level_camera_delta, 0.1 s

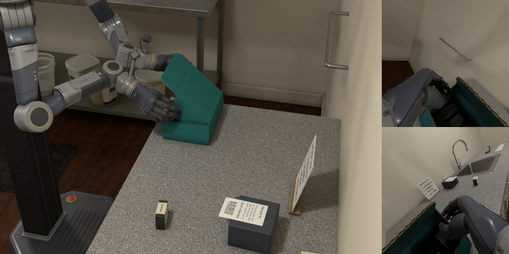R -52 908 1424, 89 44 9, 13 -5 -99, 15, tips 15 32 124, 21 63 125, 4 62 125, -12 62 121, -27 63 110. L 1 906 1630, 75 43 -51, -58 4 -82, 0, tips 15 -39 124, 22 -54 125, 4 -52 125, -12 -48 121, -27 -50 109. Base. Camera 1031, 0 57 82, 100 0 0

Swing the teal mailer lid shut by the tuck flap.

R500500499500500500501t500500500i500499500m500501500r499501500l500501500 L500504498501501501500t499485494i499508497m500504498r500500500l500500500 B500500500
